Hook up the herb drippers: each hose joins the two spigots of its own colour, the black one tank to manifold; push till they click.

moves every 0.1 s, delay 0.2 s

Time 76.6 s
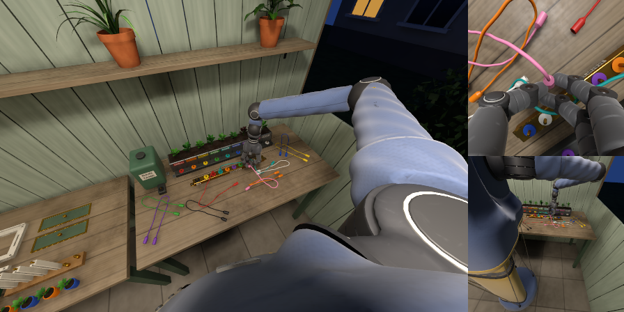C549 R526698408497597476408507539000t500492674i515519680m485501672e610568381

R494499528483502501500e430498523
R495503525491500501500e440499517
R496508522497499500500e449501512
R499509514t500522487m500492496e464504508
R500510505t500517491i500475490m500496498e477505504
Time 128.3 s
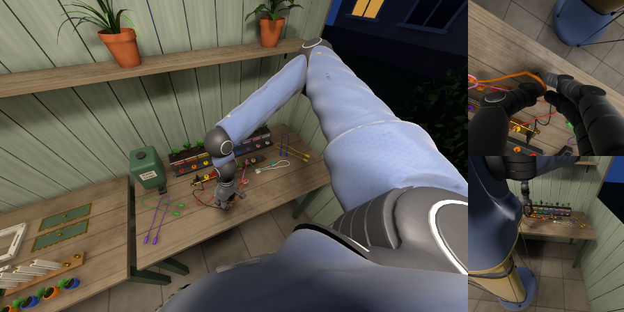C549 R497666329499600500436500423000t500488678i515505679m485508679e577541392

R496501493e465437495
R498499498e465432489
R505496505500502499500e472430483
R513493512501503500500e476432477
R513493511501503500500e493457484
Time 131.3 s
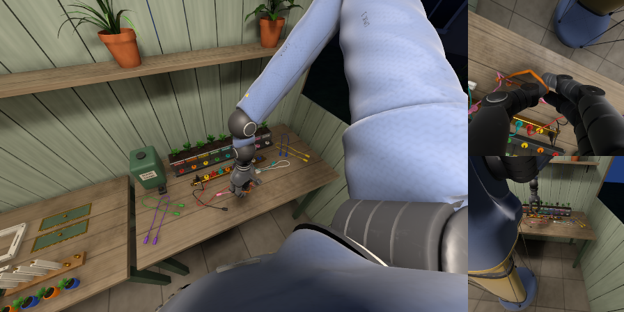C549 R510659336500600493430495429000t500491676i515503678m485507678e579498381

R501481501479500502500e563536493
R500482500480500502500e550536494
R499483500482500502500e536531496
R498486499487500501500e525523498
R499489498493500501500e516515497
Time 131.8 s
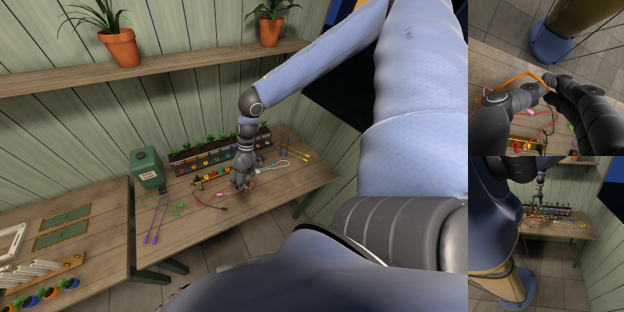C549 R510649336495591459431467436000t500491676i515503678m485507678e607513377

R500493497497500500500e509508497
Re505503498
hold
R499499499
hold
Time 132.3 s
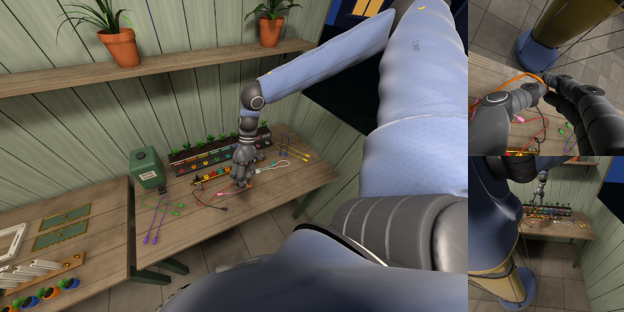C549 R510645336494586450431460439000t500491676i515503678m485507678e611516376

hold
hold
hold
hold
hold
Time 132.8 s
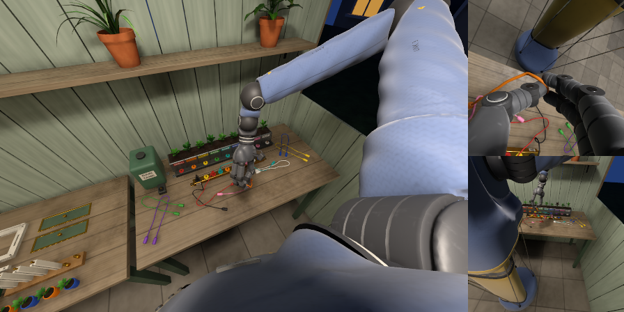C549 R510645336495586450431460439000t500491676i515503678m485507678e611516376

R504497501
R510494505e519510493
R519491510e531520489
R527489513e540525484
R532488515e541526481
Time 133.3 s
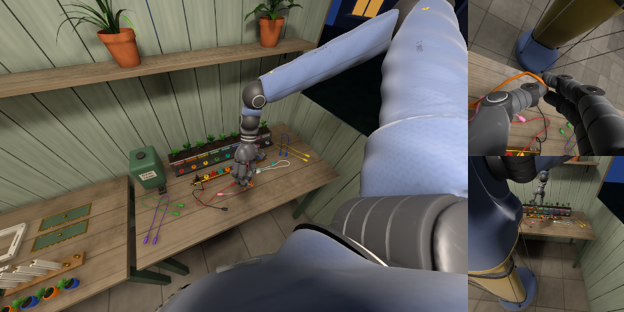C549 R514644338494586450431460439000t500491676i515503678m485507678e619520374

R533488516e537518480
R533490516
R534492516
R535494515e523500481
R534496514e521497482
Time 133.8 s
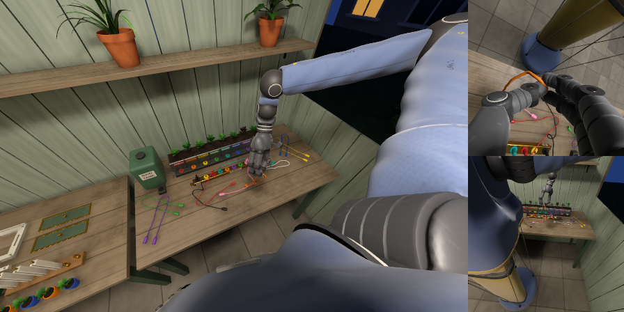C549 R531638348493586450431460439000t500491676i515503678m485507678e638529362

R530497513e517499485
R525498510e514502488
R518499506
R510499503
R504498501
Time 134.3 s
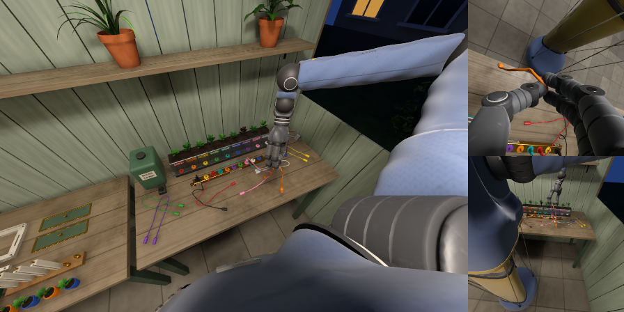C549 R548637356493586450431460440000t500491676i515503678m485507678e647529354

hold
hold
hold
hold
hold
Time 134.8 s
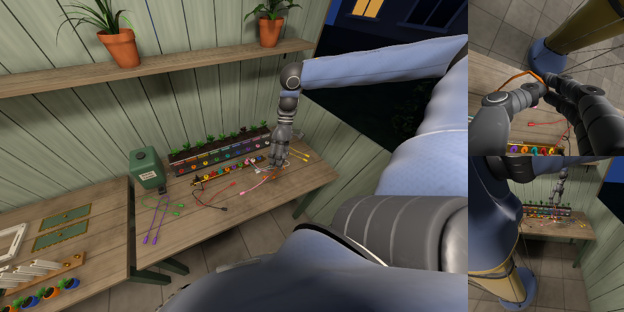C549 R550637357494587450431461439000t500491676i515503678m485507678e648529354

hold
hold
hold
hold
hold
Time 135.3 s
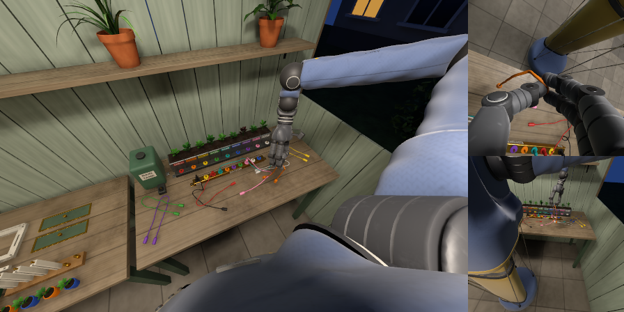C549 R550637357495587450431461439000t500491676i515503678m485507678e648529354

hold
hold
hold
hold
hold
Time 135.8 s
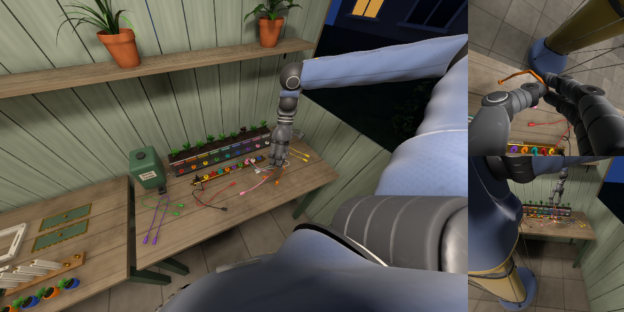C549 R550637357495587450431461439000t500491676i515503678m485507678e648529354

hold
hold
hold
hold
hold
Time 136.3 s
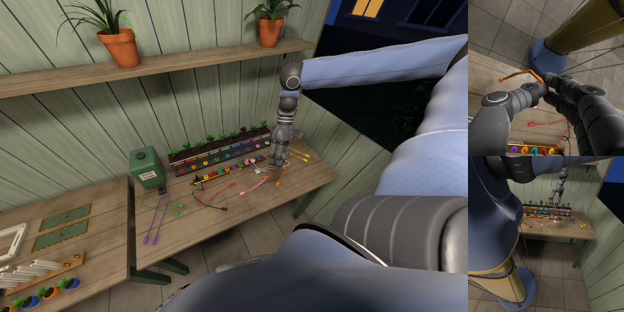C549 R550637357495587450431461439000t500491676i515503678m485507678e648529354

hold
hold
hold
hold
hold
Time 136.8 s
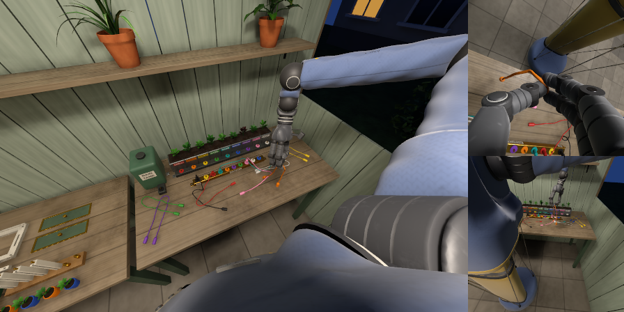C549 R550637357495587450431461439000t500491676i515503678m485507678e648529354

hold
R499506497
R499515496
R499527494
R499537492e497512506
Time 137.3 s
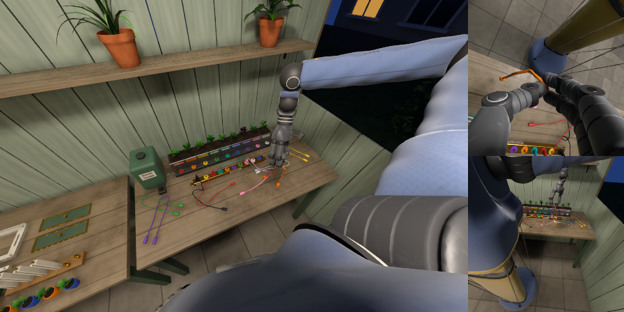C549 R550640356495586450431461439000t500491676i515503678m485507678e647530355

R499543491502501499500e495513507
R498543491505503498500e498515505
R494543489509504497500e499515505
R490541488513506497500e495515505
R484538488514506496500
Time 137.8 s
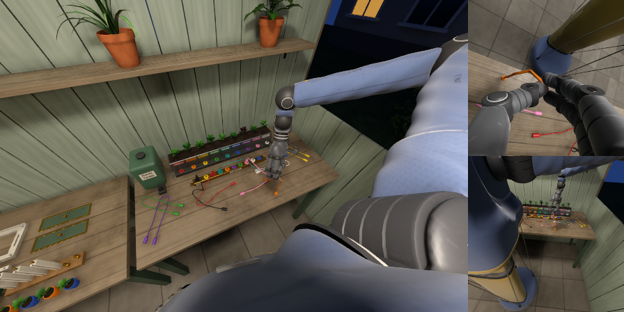C549 R549662353496588454429465440000t500491676i515503678m485507678e643537359

R479535487514506496500
R476533487514507497500
R474531488513507498500e473513521
R474530488513506498500
R474530488513506498500
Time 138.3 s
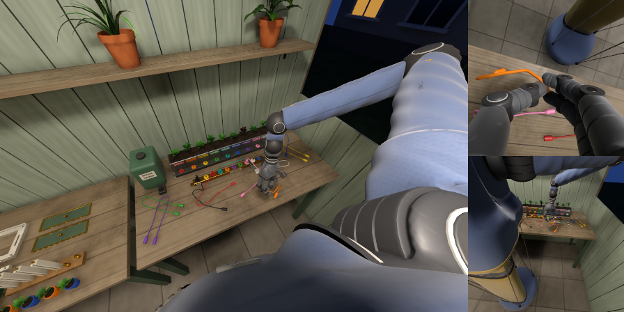C549 R539684347498597476420485442000t500491676i515503678m485507678e629545371

R475531488513506499500
R475532489512506499500
R476535489508504500500e458530518
R476536490504502500500e464533513
R479532491e481539504
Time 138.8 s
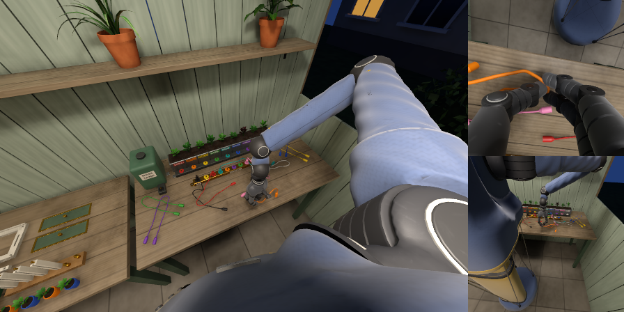C549 R525702342501600497413499450000t500491676i515503678m485507678e604559385

R483526492e499543496
R489519494e507535493
R493512496t500518490i500487493m500486493e506523494
Rt500505496i500500498m500499498
R498500499t500479501i500526502m500523501
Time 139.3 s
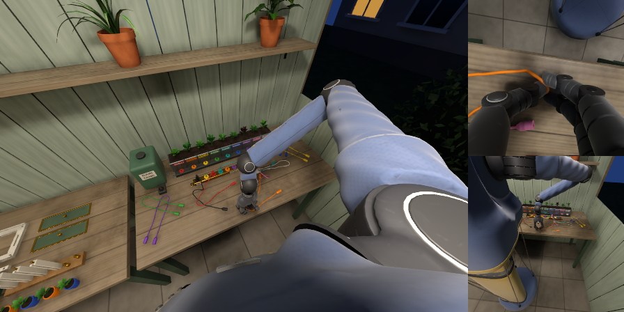C549 R517717338501600499413500451000t500491676i515503678m485507678e597577385

R500499499t500461501i500537502m500534501
R501499499t500459501i500536501m500536501
Rt500474499i500528499m500527499
R502498500t500490499m500514499
R502498500t500498500e512502496
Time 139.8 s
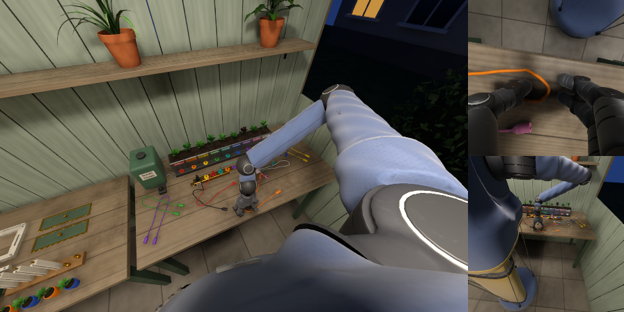C549 R516718339500600500413500451060t500455677i515537679m485539679e598578385

R502499500i500503500e515506494
R503499501e516508492
R503498502e516507492
R503499501e513502495
R504499501e510499496
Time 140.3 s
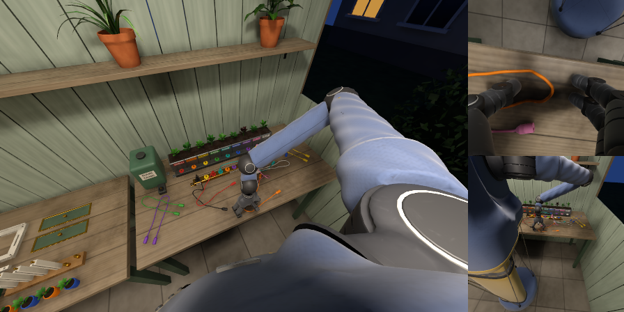C549 R518718340500600499413500451076t500450677i515548678m485548678e604581382

R504498501
R504499501
R504499501
R504498502
R504498502
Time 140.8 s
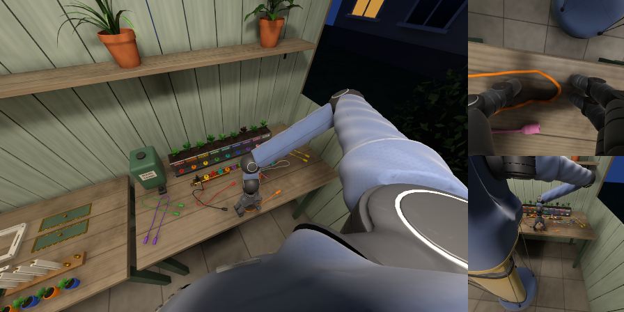C549 R520718341500600500413500451076t500450677i515548678m485548678e607580381

R504499501
R504499501
R504499501
R503498501
R503498501
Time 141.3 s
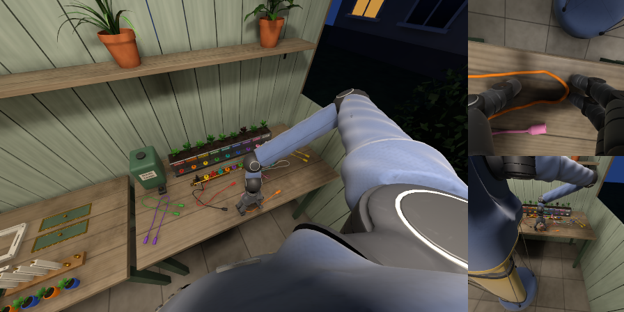C549 R523718342500600500413500451076t500450677i515548678m485548678e610580379

R503499501
R504499501
R503498500
R502497500
R501493500
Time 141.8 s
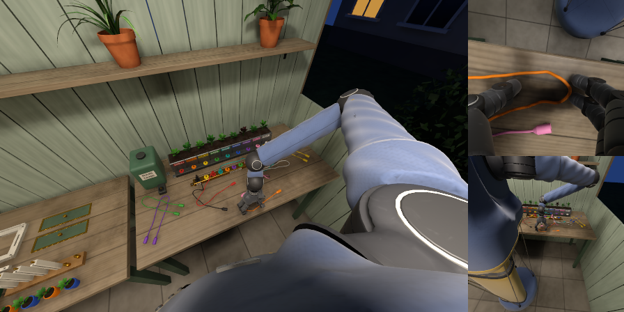C549 R525718344500600500413500451076t500450677i515548678m485549678e613579378

R500488499
R499479499e506486500
R499471499e507482500
R499466499e508479500
R499466498
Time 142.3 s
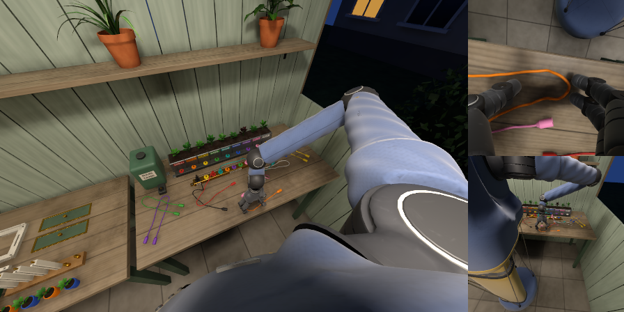C549 R525711344500600500413500451076t500450677i515548678m485549678e615573378

R499469499
R499475499
R499481499
R499488499
R499494498
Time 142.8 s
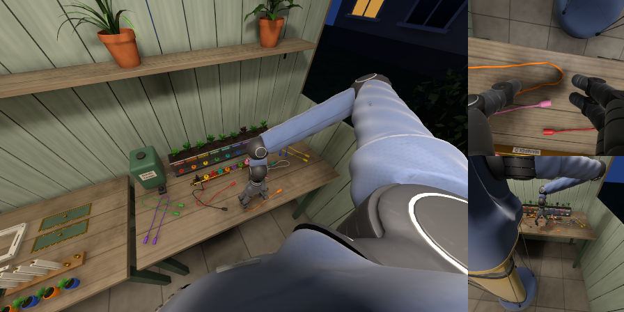C549 R525695344500600500413500451076t500450677i515548678m485549678e617565378

hold
hold
R504498505t500504500i500496500m500496500
R509497511500499500500t500512500i500488500m500488500
R517495520500495500500t500512500i500488500e530490484
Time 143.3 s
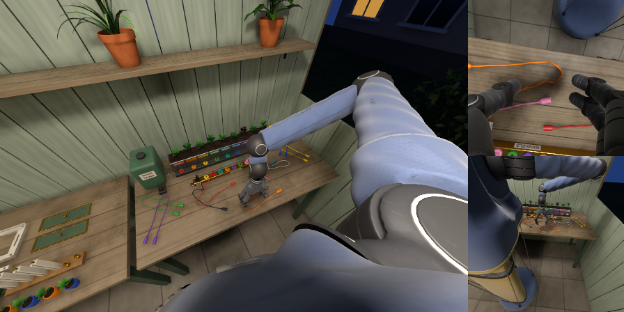C549 R526693344500600500413500451076t500450677i515548678m485549678e618564378

R524494529500489500500t500512500i500488500m500488500e535487479
R528493534500480500500t500512500i500488500m500488500e538489475
R530493536500472500500t500512500i500488500m500488500e537490474
R530492538500469500500t500503500i500494500m500493500e535490475
R530492538500468500500t500506498i500495499m500496499e531492476
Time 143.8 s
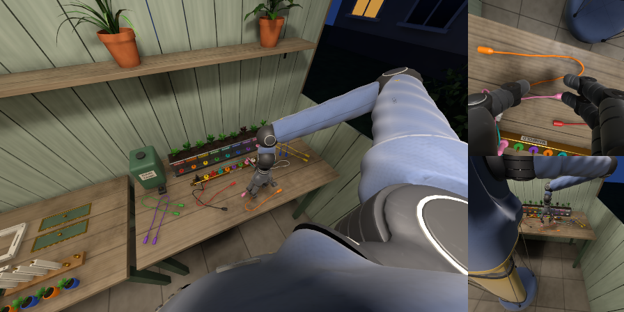C549 R538690359500600499427500432042t500468677i515532678m485532678e635557367

R529492538501468500500t500504500i500496500m500497500e525493478
R530493537501467500500t500506499i500496499e522493480
R531493538501467500500t500511497i500492498m500492498
R531494538500467500500t500501500i500499500m500499500
R531496539500466499500t500506498i500494499m500495499
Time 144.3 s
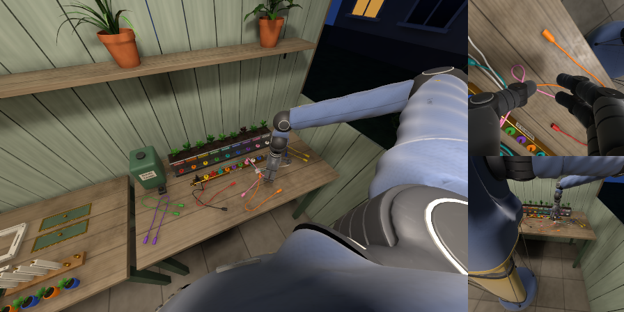C549 R554687382500600500480499402026t500476676i515524678m485525678e649553356

R531501538501467499500t500495502i500503501m500502501
R529510537501467500500i500502501m500501501e503500496
R528518534501467500500e498501502
R524527529501472500500e494504505
R519533523501479500500e491510509
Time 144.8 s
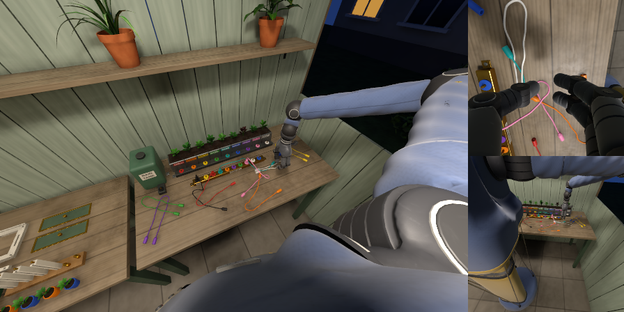C549 R571690403500600499542499409023t500477676i515522678m485523678e651553353

R513531516501488499500
R509527510501495499500
R505519505e498516501
R503512502
R502511500
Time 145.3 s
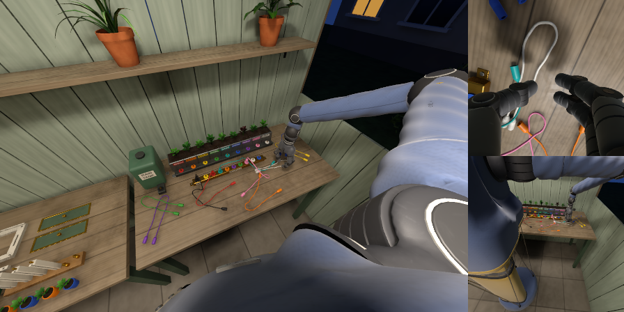C549 R580706414500600499566499425025t500476676i515523678m485523678e647558356

R499514499
R499520498
R501522499
R508517497
R517508496
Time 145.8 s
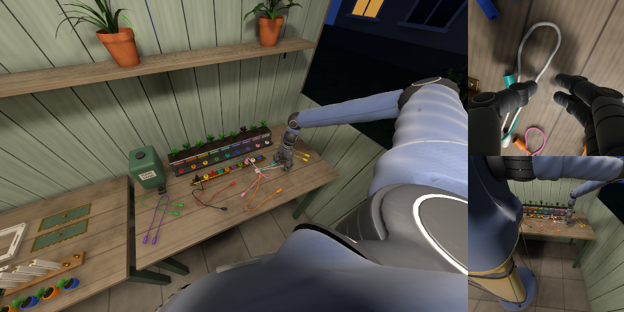C549 R580715415500600499565499424025t500476676i515523678m485523678e644563359

R528504492t500499501
R537504491i500501500
R540504491e515498485
R540504491e515501484
R539504491e517507480
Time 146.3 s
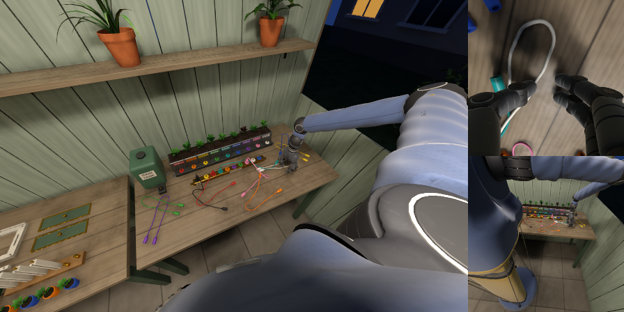C549 R593718414499600501566501424026t500474676i515523678m485523678e653562352

R539504490e515506482
R540504490e512501485
R540504490t500503500e511499486
R540504490e510498487
R540504490t500504500e509499488
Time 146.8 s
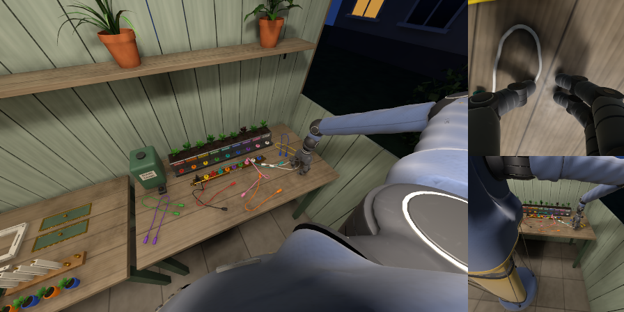C549 R612719411499600501566502425027t500473677i515523678m485523678e663563340

R538504491m500501501e507500490
R533504492t500505500m500502501e504500494
R525504493i500501501
R516504494t500499500i500505501m500507501
R507503496t500488500i500514500m500518500
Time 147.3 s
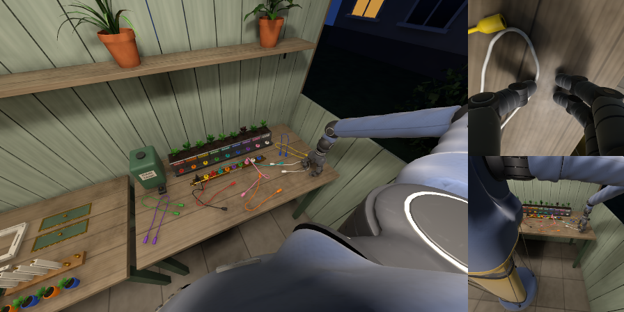C549 R630719408499600501566502425025t500475677i515523678m485522678e669561332

R499503497t500477500i500526500m500528500
R494502499t500475500i500527499m500529499
R491501499t500476500i500524499m500525499
R489500499t500482500i500516499m500516499
R489499500t500494500i500506500m500506500
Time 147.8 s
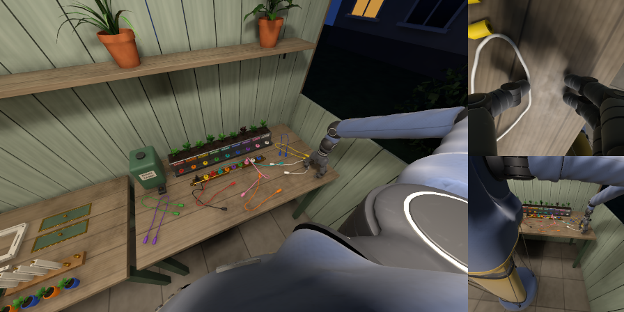C549 R631719408500600500565500424067t500457676i515545677m485547677e668561333

R490499500t500512500i500490501m500490501
R490498500t500523498i500481500m500480500
R491498499t500527496i500477499m500477499
R492498499500500500500t500519496i500483498m500483498
R492497500t500488502i500504501m500503501
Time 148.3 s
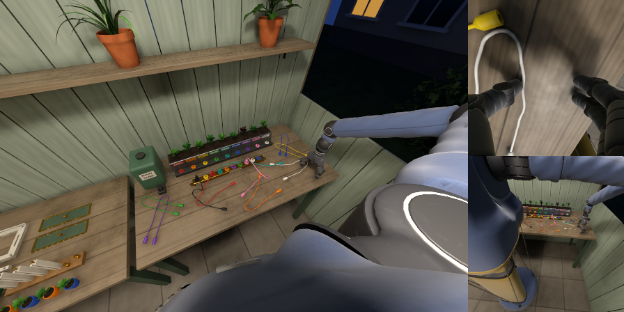C549 R626719408500600500565500424059t500463675i515543677m485545677e666562335

R493496500t500481504i500510502
R495492499
R498486499
R499477499
R499470498
